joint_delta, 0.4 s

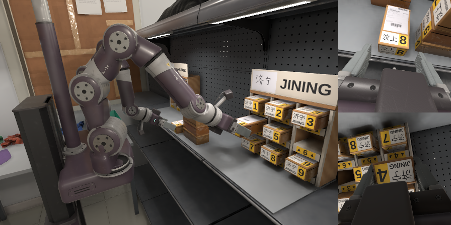R joints 23 -10 40 113 -47 -27 -149, 499 -297 133, 85 0 -53, 1 100 1, 73. L joints -40 -3 40 137 43 -54 -5, 385 74 53, 85 0 -53, 0 -100 0, 91. Torso joints 806. Base. Camera 15 -787 423, 38 87 -31, 91 -42 -6

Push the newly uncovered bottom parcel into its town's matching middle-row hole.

R463588481399518537514496 L500499502499500501500500 B500500500
